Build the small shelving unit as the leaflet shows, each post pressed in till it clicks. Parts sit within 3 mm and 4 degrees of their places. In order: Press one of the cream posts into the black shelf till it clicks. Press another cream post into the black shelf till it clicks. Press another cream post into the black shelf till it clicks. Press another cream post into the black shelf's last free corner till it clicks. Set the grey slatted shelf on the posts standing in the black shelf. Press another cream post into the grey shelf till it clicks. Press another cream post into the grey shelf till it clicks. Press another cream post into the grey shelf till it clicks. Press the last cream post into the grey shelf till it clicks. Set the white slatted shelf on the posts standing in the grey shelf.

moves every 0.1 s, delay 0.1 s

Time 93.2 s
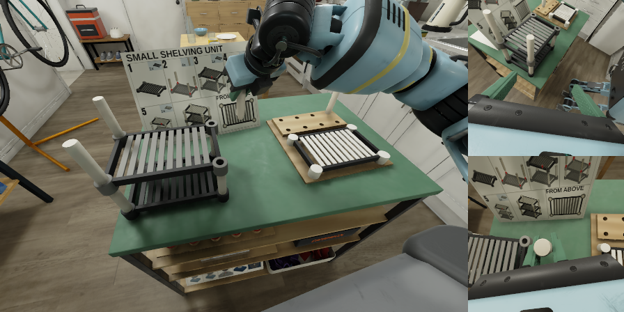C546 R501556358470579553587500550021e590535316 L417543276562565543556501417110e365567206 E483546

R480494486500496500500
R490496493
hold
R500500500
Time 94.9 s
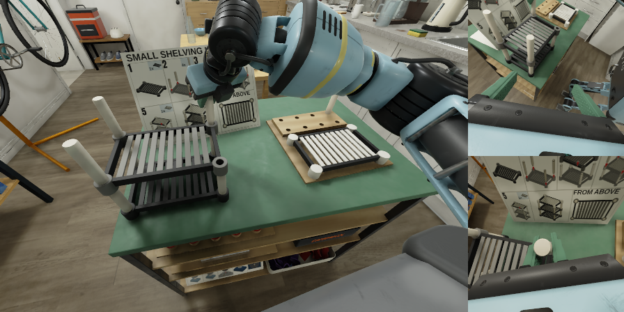C546 R483561358466580550583500555021e574537319 L417543276562565543556501417110e365567206 E483546

R500514500e502503500
R500514500
hold
R499514500
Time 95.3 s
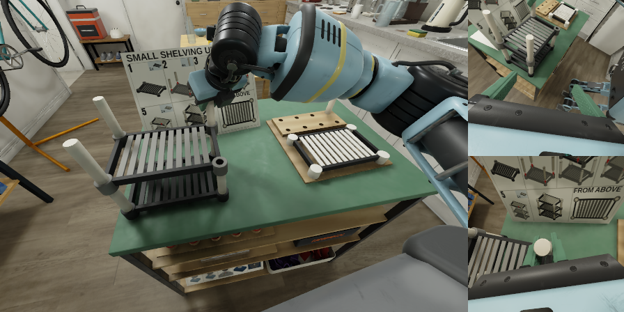C546 R483563359466579551583500555021e575538319 L417543276562565543556501417110e365567207 E483546

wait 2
R500507500
R500501500499499499525
R500500500
R500499500500500500500
hold
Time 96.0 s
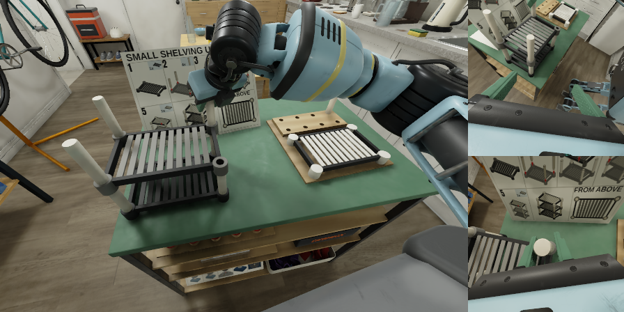C546 R483563358466580550583500556039e575537319 L417543276562565543556501417110e365567206 E483546

R500498499
R502489497500502500500
R505478494500503500500
R510466492500505500500
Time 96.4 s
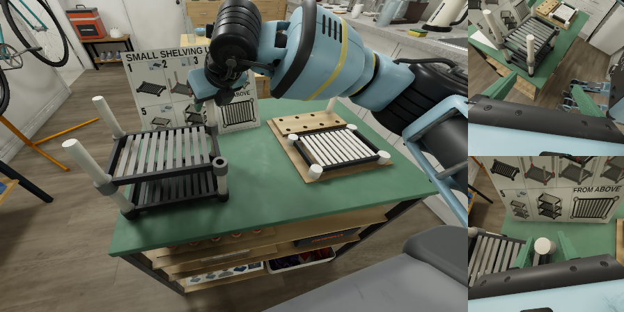C546 R483561358467580551584500555046e575536319 L417543276562565543556501417110e365567206 E483546

R516459492501507500500
R525461497501509500500
R534471505500510500500
R542486514500509500500
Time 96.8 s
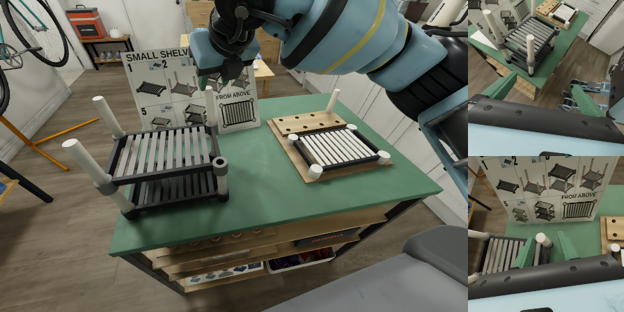C546 R490545355472579554589500546046e577528317 L417543276562565543556501417110e365567206 E483546

R546501521501509500503
R547510525501508500500e534508492
R545515526501507500500e533510491
R545516526500507500500e531511490
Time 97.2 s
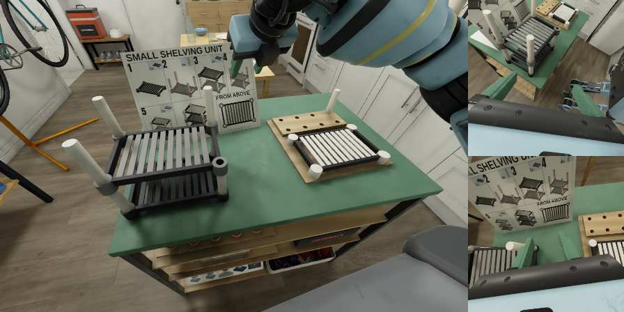C546 R510543363479579558594500534049e590529314 L417543276562565543556501417110e365567206 E483546

R544517525500508500500e527511491
R545517525501508500500e526512489
R545516526501507500500e524511489
R545516526501507500500e521508489
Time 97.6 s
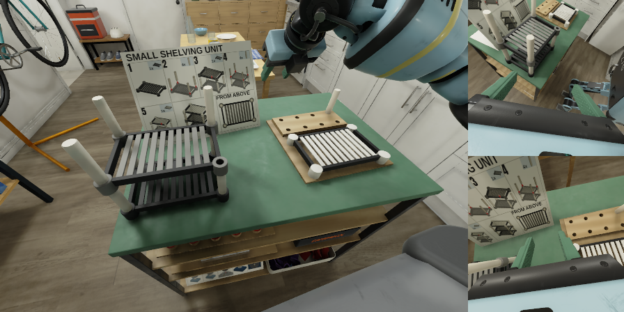C546 R530551374486578561597500523049e603534310 L417543276562565543556501417110e365567206 E483546

R544516526501507500500
R544516525501507500500
R545517525500507500500
R545516526500507500500
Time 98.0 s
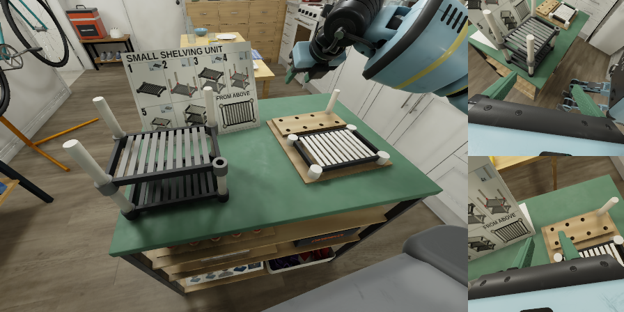C546 R549558385493577563599499512049e611538305 L417544276562565543556501417110e365567206 E483546

R545516526501507500500
R544516525501507500500
R545515525501508500500
R544516525501508500500
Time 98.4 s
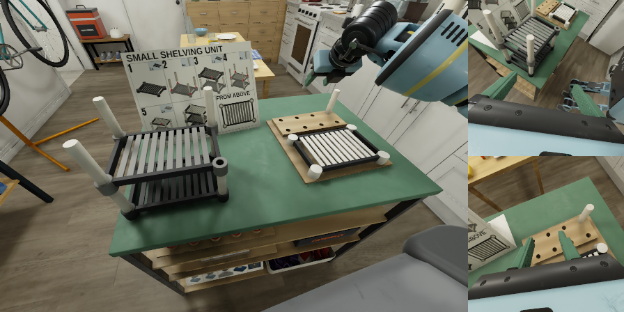C546 R569565397499577564600499502049e616542303 L417544276562565543556501417110e365567206 E483546

R544516525501507500500e502502498
R542515524501506500500
R539513522501506500500
R530511517501505500500
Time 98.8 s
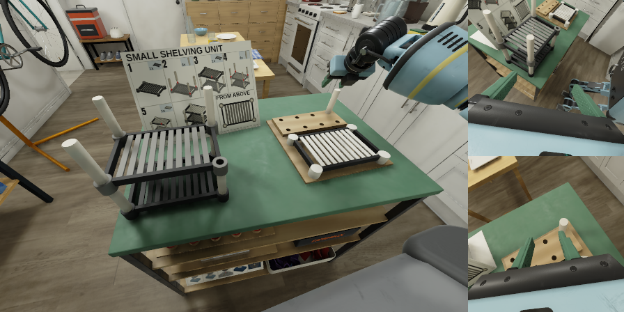C546 R589572407506576564600499491049e616543302 L417543276562565543556501417110e365567206 E483546

R520508512501504500500
R510503506
hold
hold
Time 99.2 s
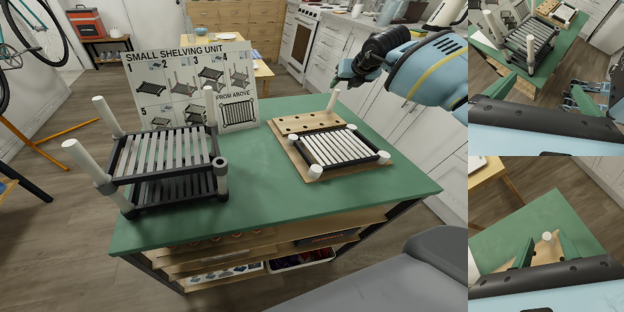C546 R599575413510576564599500485049e614544304 L417543276562565543556501417110e365567206 E483546

hold
R500508504
R501516507
R501524510499500500500
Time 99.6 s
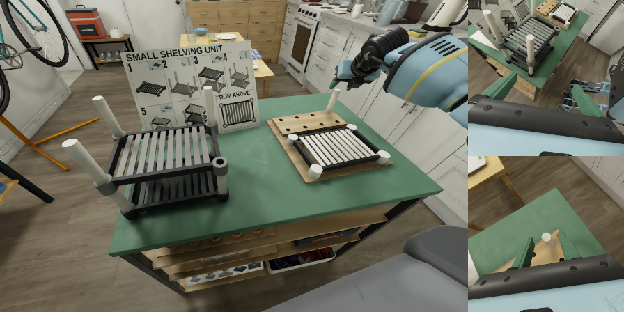C546 R599577414510576565599499485049e614544304 L417543276562565543556501417110e365567206 E483546

R501527511499500500495
R501525510
R501522508500500500491
R501518506
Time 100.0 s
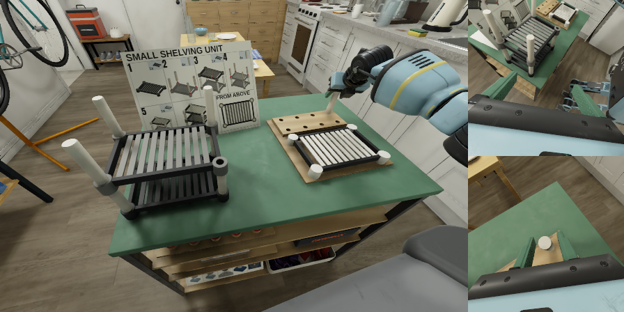C546 R600588418510576564599499485040e609548307 L417543276562565543556501417110e365567206 E483546

R501514504
R500507502
hold
hold
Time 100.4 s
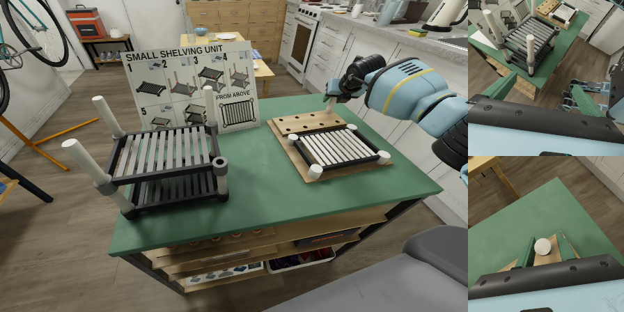C546 R600593419510576564599499485040e606550308 L417543276562565543556501417110e365567206 E483546

R501501500500500500460
hold
R500500500
hold
hold
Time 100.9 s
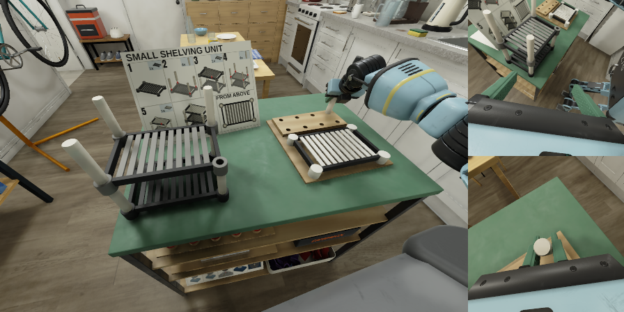C546 R600593419510576564599499485021e606551308 L417543276562565543556501417110e365567206 E483546

hold
R500488500500498500500
R498477499500496500500
R490471490500493500500
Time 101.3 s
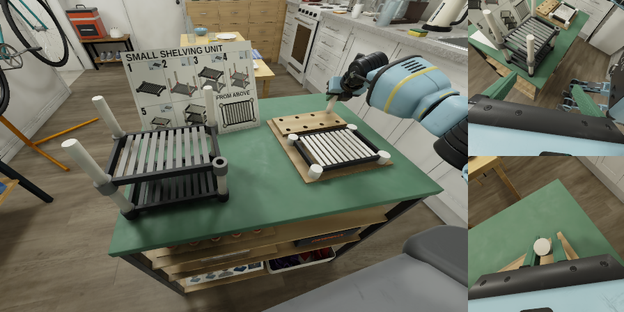C546 R600590419509576564599499487021e607550308 L417543276562565543556501417110e365567206 E483546

R480471481500491500500
R472476471500491500500
R465483465500492500500e523493484
R462488461499492500500e520492485
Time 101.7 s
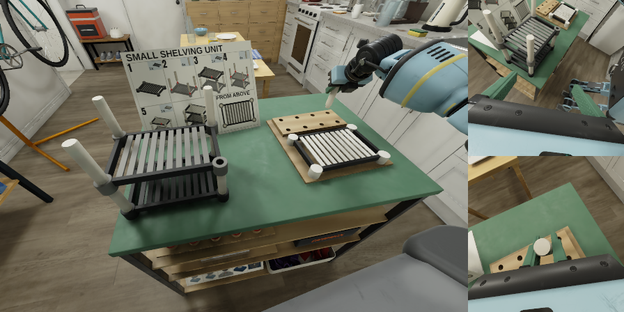C546 R590579410501576565600499500021e614546303 L417543276562565543556501417110e365567206 E483546

R461489460499491500500
R461490460499491500500
R461490461499491501500
R461490461499491501500
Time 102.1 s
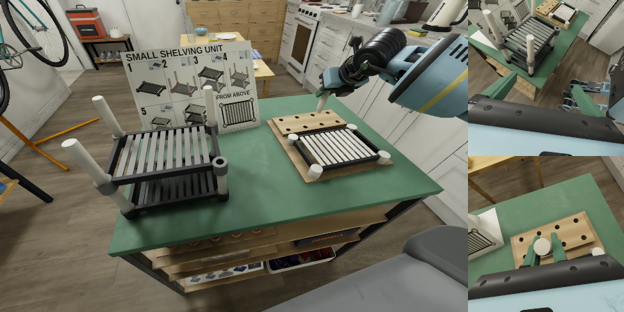C546 R573574393493576564599499512021e622544297 L417543276562565543556501417110e365567206 E483546

R461490460499491500500
R461489460500491500500
R461490460500491500500
R461490460499491500500e497494503
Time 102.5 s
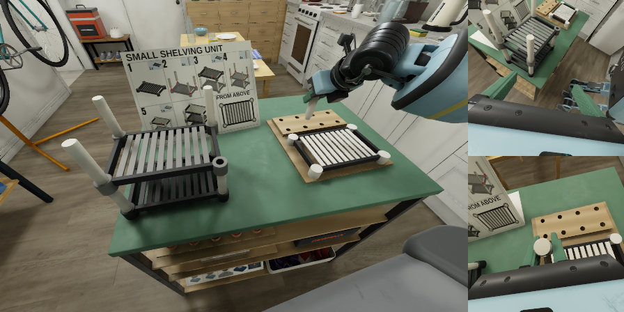C546 R556569376484576563597500526021e624543295 L417543276562565543556501417110e365567206 E483546

R461489460499491500500e495493505
R461489460499491500500e493493507
R461490461499491500500
R461490461499491500500
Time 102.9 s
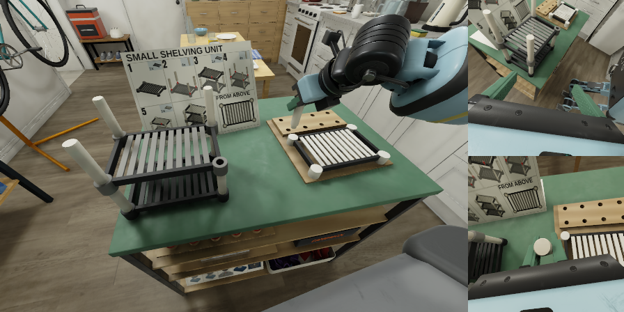C546 R539564358475577559592500538021e622541297 L417543276562565543556501417110e365567206 E483546

R461489460500491500500
R462489460500491500500
R462489460499491500500
R462489460499491501500e473489517
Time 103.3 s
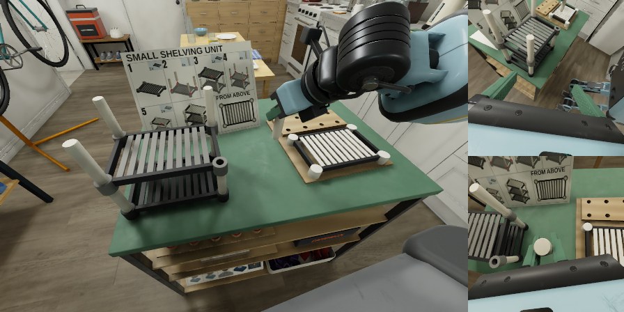C546 R522560341468577555586500551021e615539303 L417543276562565543556501417110e365567206 E483546

R462489461500491500500e471487517
R464490462500491500500e467486516
R466490465500492500500
R473493472499494500500
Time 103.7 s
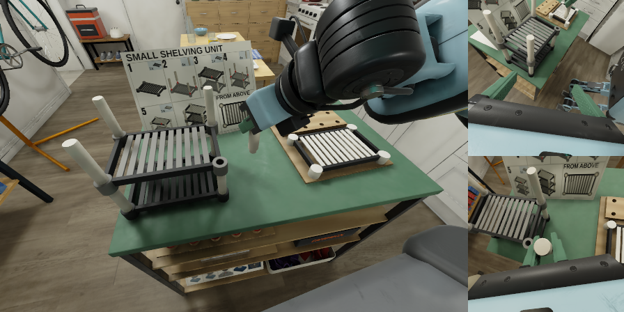C546 R505555324461577550579500561021e602533311 L417543276562565543556501417110e365567206 E483546

R482495481499496500500
R491497490
R497499497500499501500
hold
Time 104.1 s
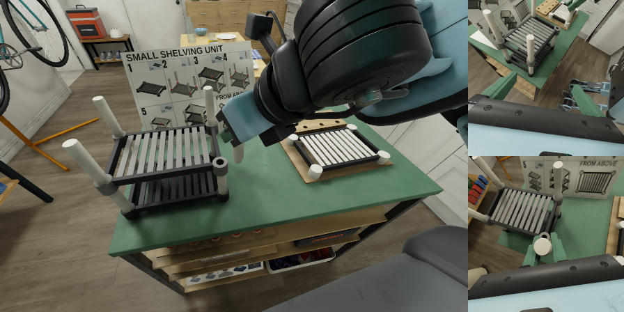C546 R498553317458577548576501565021e592530314 L417543276562565543556501417110e365567206 E483546

hold
R492502505
R483504510
R480507512
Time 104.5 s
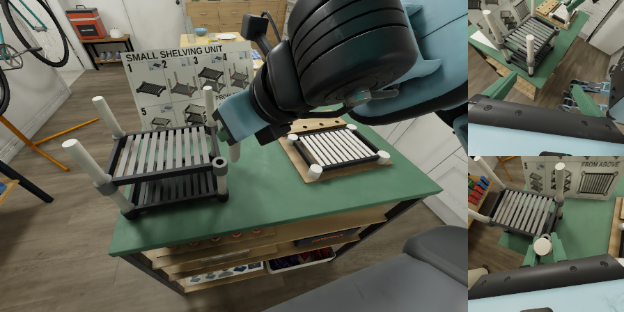C546 R496553318458577547576501566021e591531315 L417543276562565543556501417110e365567206 E483546

R482509511
R488510507
R494510504
R498510501
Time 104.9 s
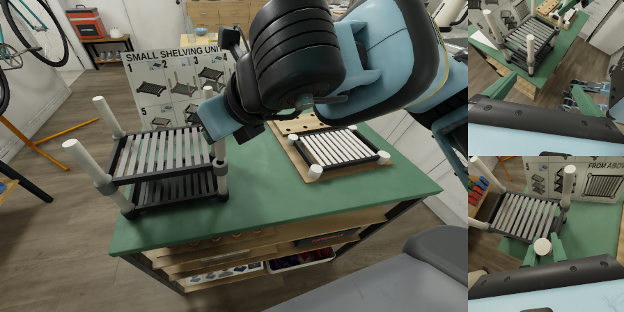C546 R490557322458577547576501566021e585533317 L417543276562565543556501417110e365567206 E483546

R499510500
R500511500
R500512500e502504500
R500513500e503504500
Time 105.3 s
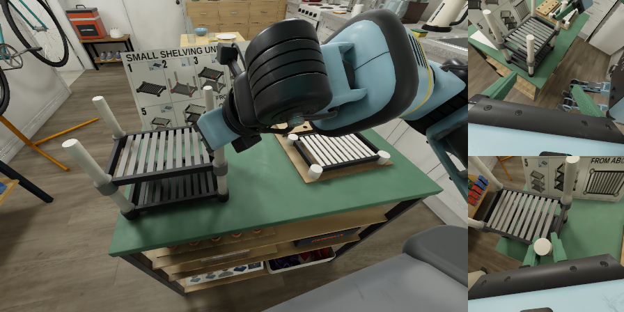C546 R489562322458577548576501566021e585536317 L417543276562565543556501417110e365567206 E483546

R500513500
R500514500
R500514500499499499500
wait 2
R500507501499500499500
R500501500499500499525
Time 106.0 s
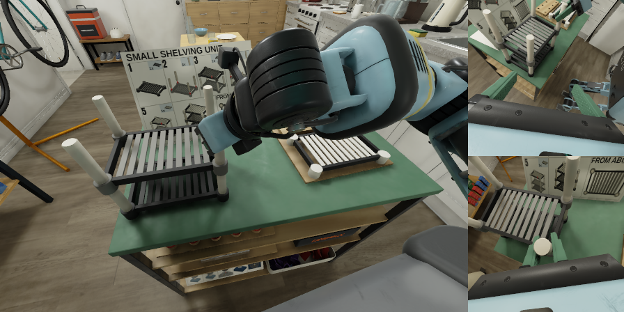C546 R489562322457576548575501566021e585536317 L417543276562565543556501417110e365567207 E483546

R501500500
hold
hold
R500498499
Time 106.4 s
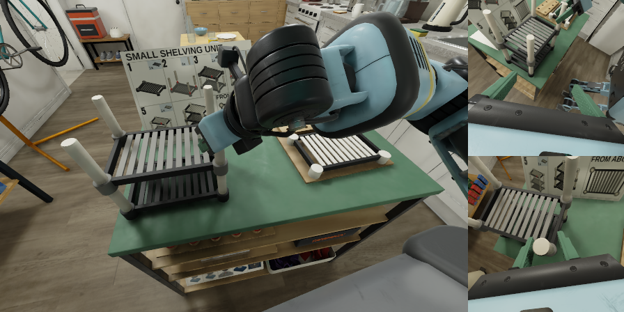C546 R490562322458577548575501566046e585535317 L417543276562565543556501417110e365567206 E483546

R504490496500501500500
R510480491500502500500
R520472488499504500500
R530469488499505499500
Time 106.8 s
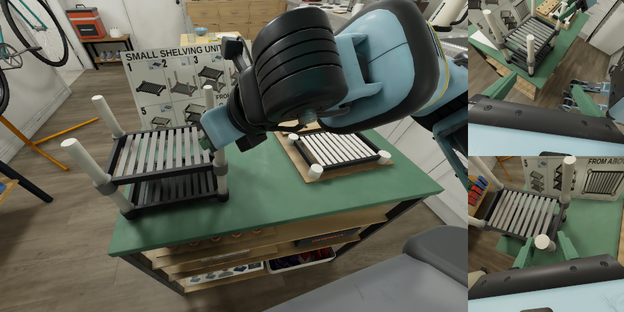C546 R492558320458577548576501565046e586533316 L417543276562565543556501417110e365567206 E483546

R542475493499505499500e532485486
R550485500499505499471e546492480
R554495506499505499500
R554501510499505499500
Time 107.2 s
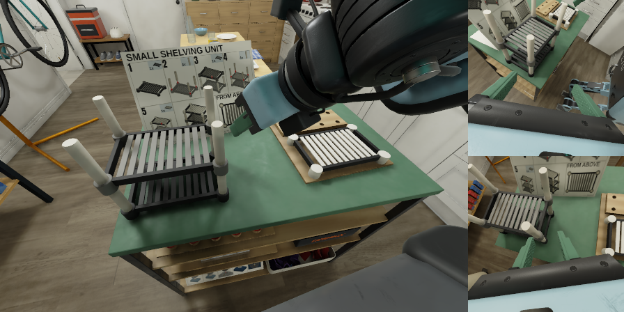C546 R509547317462578550581501559040e600527310 L417543276562565543556501417110e365567206 E483546

R553507514499505499500
R551510516499505500500
R551513517499506500500
R549516519499506499500
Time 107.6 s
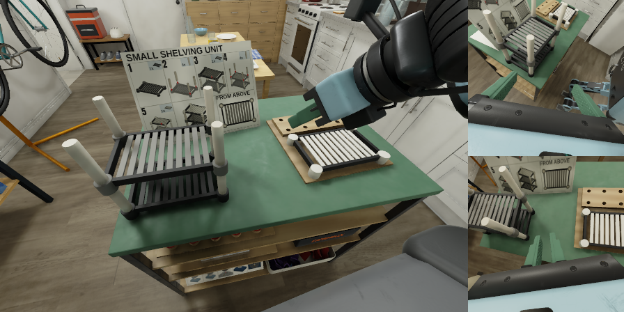C546 R532550323466579552585502553017e622534296 L417543276562565543556501417110e365567206 E483546

R547519521499505499500
R545521523499504499500
R544522524499505499500
R543524524499505499500
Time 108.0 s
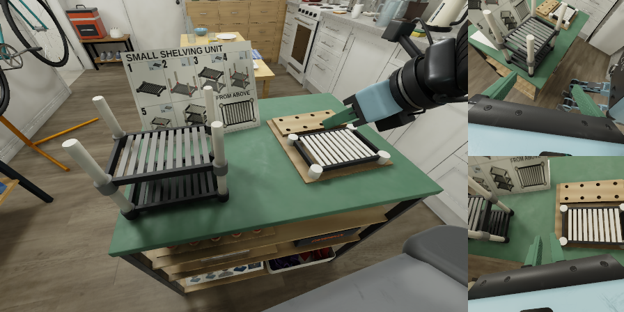C546 R553558332471580553589502546017e637539278 L417543276562565543556501417110e365567206 E483546

R542525524500505500500
R543525525500505500500
R542524524499505499500
R542525524499505499500
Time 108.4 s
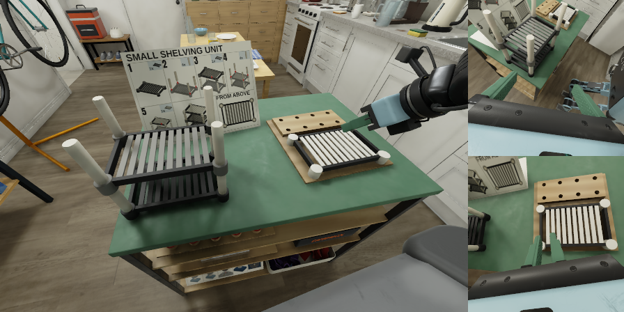C546 R572569343476580554592502539017e644540264 L417543276562565543556501417110e365567206 E483546

R542525525500505499500e505501489
R543525525500505500500e502502494
R542524524500505500500e502503497
R542524524499505499500
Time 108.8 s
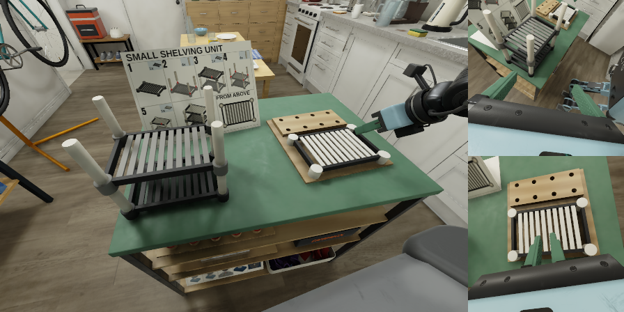C546 R591580353480581555595501532017e645540260 L417543276562565543556501417110e365567206 E483546

R540523523499505499500
R537523521499504499500
R529517517500503500500
R520512512500503500500
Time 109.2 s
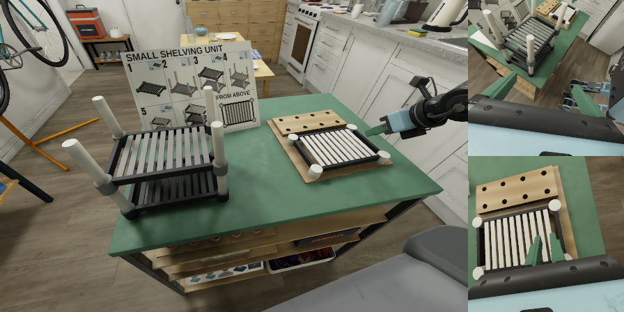C546 R609590363485582555597500526017e645541261 L417543276562565543556501417110e365567206 E483546

R510506506
hold
hold
hold
